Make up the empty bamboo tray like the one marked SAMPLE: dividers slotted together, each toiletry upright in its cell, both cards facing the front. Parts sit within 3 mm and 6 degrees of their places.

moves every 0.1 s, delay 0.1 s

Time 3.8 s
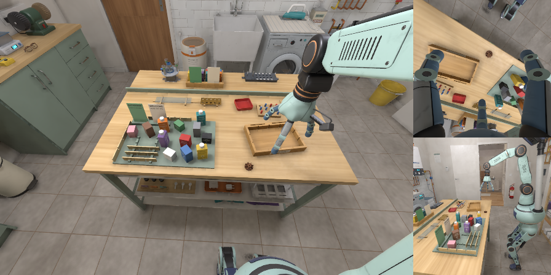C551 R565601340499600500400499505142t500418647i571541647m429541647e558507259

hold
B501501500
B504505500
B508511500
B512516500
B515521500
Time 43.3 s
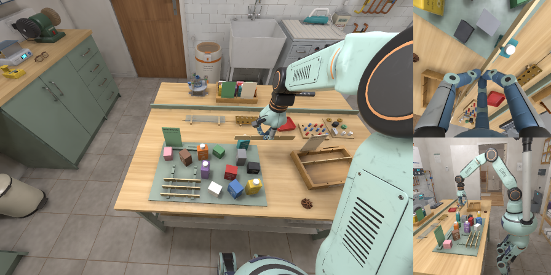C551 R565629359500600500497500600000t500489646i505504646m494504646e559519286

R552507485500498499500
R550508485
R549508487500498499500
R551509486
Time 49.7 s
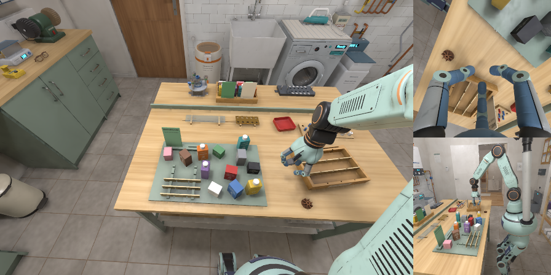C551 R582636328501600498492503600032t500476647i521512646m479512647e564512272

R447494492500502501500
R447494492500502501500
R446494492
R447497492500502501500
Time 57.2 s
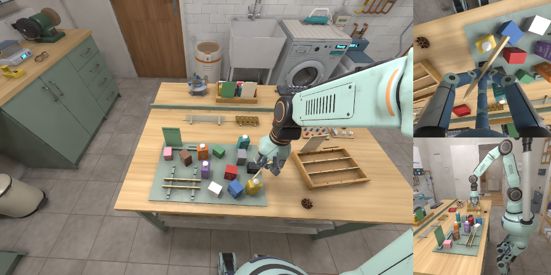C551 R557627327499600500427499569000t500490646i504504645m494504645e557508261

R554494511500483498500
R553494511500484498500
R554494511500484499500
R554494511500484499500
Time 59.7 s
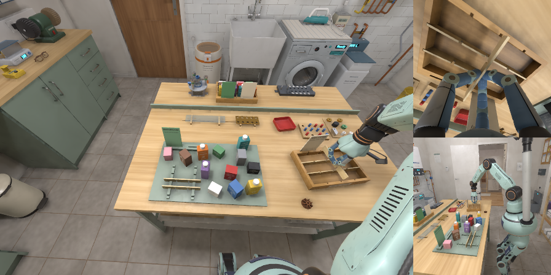C551 R639650343500600500401500487000t500490646i504504645m494504645e594534292

R500508500500499495500
R499509500
R499510500500500498500
R500513500
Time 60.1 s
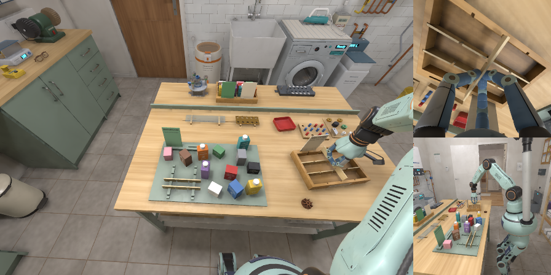C551 R640653343504600500401504487000t500490646i504504645m494504645e594534292

R500516500
R500516500
R500515500
R500509501
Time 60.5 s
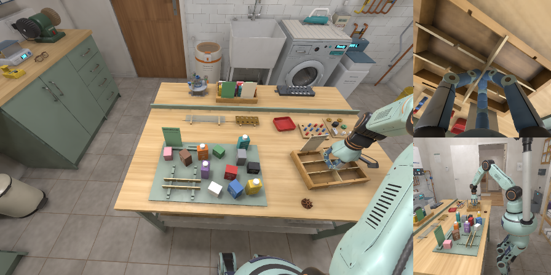C551 R640659343505600500401505487000t500489646i505504645m494504645e595537295

hold
hold
R500501500t500507496i492494494m508495495
Rt500501500i499500500m501500500
R500500500t500498500i502501500m498501500
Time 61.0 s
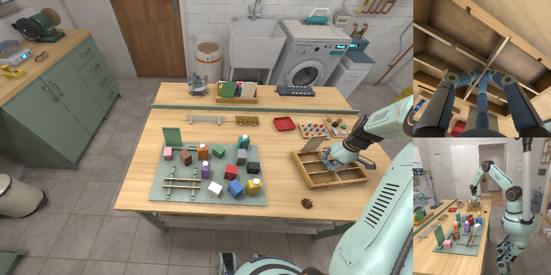C551 R640661343505600501401505487001t500489646i505504646m494504645e596538295

Rt500496500i503502500m497502500
R500500500
Rm498501500
Rt500501500i502501500m498501500
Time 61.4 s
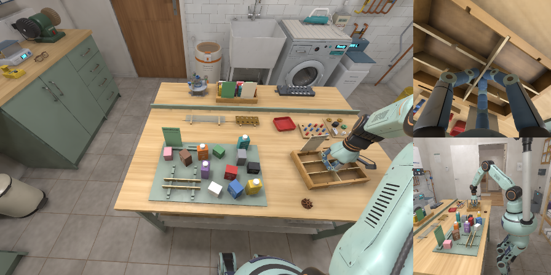C551 R640661343505600500401505487007t500485646i507506645m492506644e596538295

hold
R500499500m497501501
R500493500i502500501
R499485500i502500501
R495478499500501500500t500499500i504501501
R488475498500504501500m498500501
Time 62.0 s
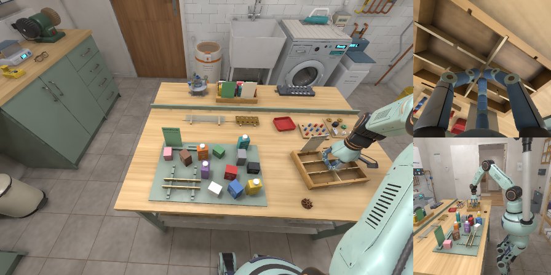C551 R639658343505600500401505487009t500486646i509506646m489507645e594536294

R474476496500508501500i503501500
R461479494500512500500i502501500m498501501
R452482493500515500500
R450484493500515501500
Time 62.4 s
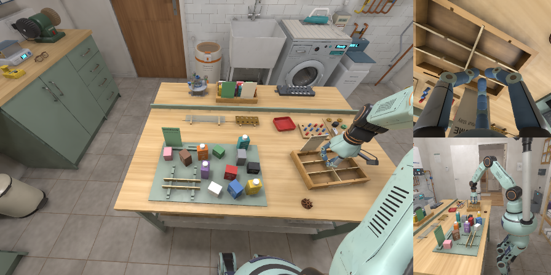C551 R629648342505600500400505498013t500485646i512507646m488507646e586528289

R449485493500515501500t500499500
R449486493500516501500
R448488493500516501500
R448491492500516502500
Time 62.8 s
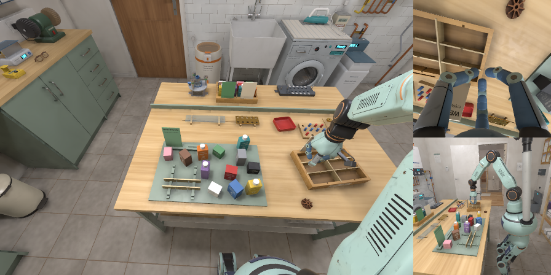C551 R607641338505600499402505522014t500485646i513508646m487508646e574519282

R449494492500516502500
R448495493500516501500
R446497493500517501500
R446499493500517502500
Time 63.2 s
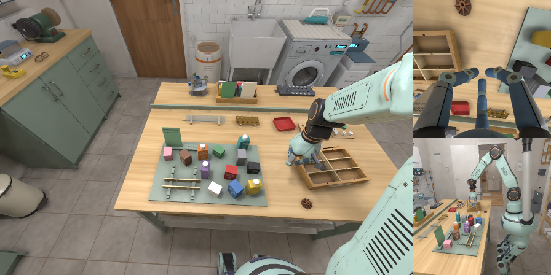C551 R584638335504600499410504544015t500484646i513508646m487508646e564514276

R446500492500516502500
R448500492500516501500
R447500493500516501500
R447500493500516502500
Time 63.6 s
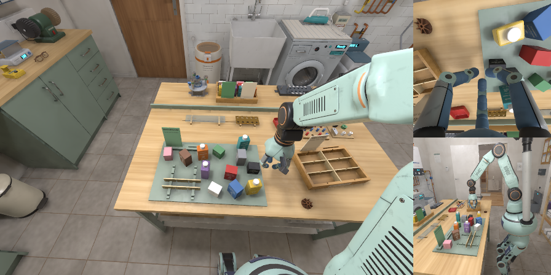C551 R561637331503600498424503565015t500484646i513508646m487508646e557512272

R447500493501516502500
R446500493501516501500
R446500493500516501500
R446500493500517502500
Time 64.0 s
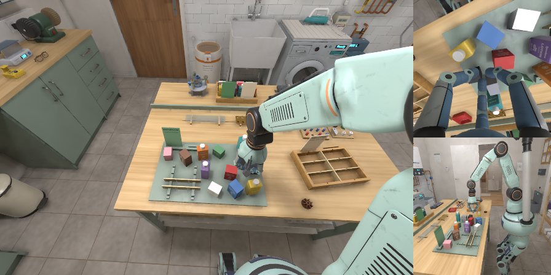C551 R538637327502600499442502581015t500484646i513508646m487508646e551511270

R447500494500517502500
R447500494501516501500
R446501493501516501500
R446504492500516501500
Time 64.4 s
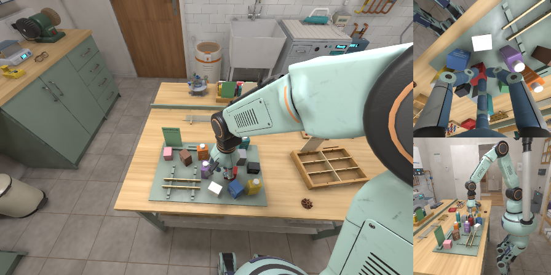C551 R515637324501600499464501593015t500484646i513508646m487508646e544512271

R447510493500516502500
R448517494501516502500
R452522494501515501500
R456525494500513501500
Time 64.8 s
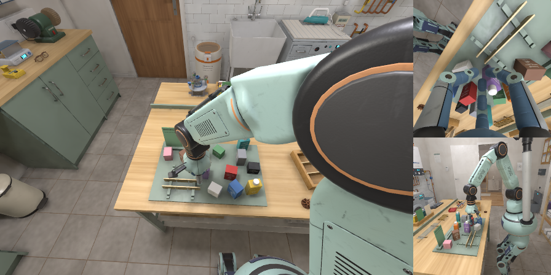C551 R492641320501600500487500599015t500484646i513508646m487508646e533516275

R466523496500510501500
R476519497500507501500
R488510499500504501500
R496504500
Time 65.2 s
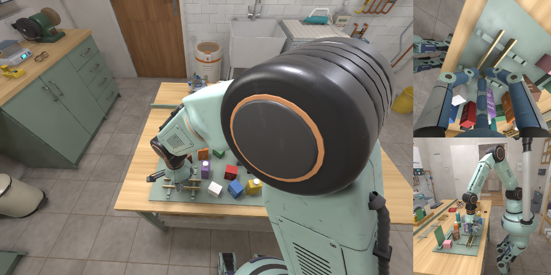C551 R477650318501600500503500600015t500484646i513508646m487508646e522523280

hold
hold
hold
R500507499t500493500i506503500m494503500
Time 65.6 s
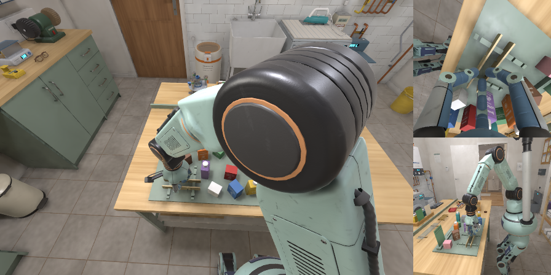C551 R476651318500600500505500600015t500484646i513508646m487508646e521524281

R501514499t500492500i508504500m492504500
R501517500
R500516500
R500514500
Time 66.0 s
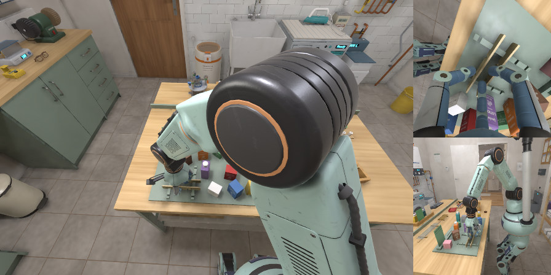C551 R476656318500600500505500600029t500477646i519511646m481511646e519526283

R500511500
R500506500
hold
hold
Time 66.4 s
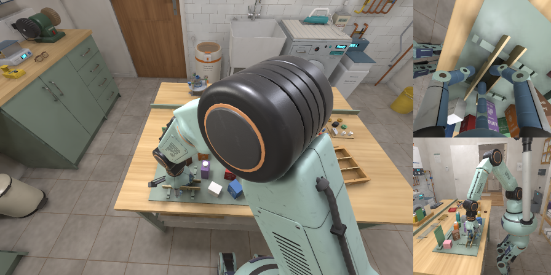C551 R476661318500600500505500600032t500477646i521512646m479512646e517528285

Rt500504500i496498500m504498500
hold
Rt500504500
Rt500504500i496498500m504498500
Rt500504500i496498500
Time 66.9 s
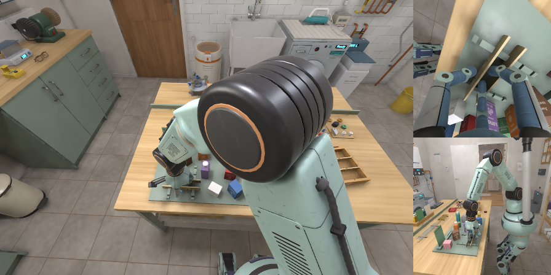C551 R476661318500600500505500600024t500480646i518510646m483510646e517528285

Rt500504500i496498500m504498500
Rt500504500i496498500m504498500
Rt500504500i496498500m504498500
Rt500504500i496497500m504498500
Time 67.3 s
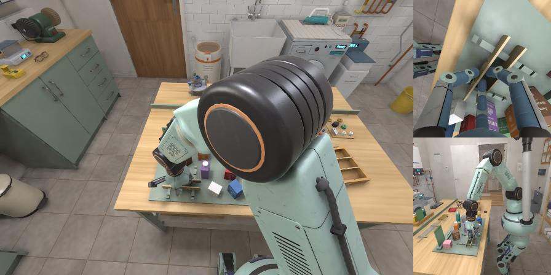C551 R476661318500600500505500600014t500485646i513508646m487508646e517528285

Rt500504500i496497500m504498500
Rt500500501i496497500m504497500
Rt500499500i501500500m504497500
Rm505497500
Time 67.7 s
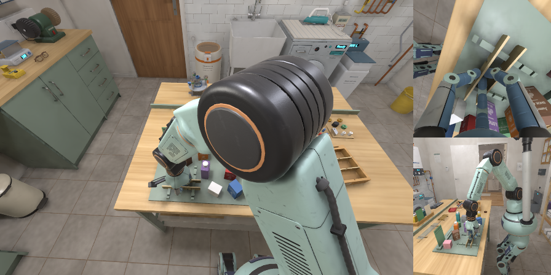C551 R476661318500600500505500600007t500488647i509506647m491506647e517528285

Rm505497499
Rt500508497i491495496m506495496
Rt500514494i484491491m511492491
Rt500517491i480488487m516489487
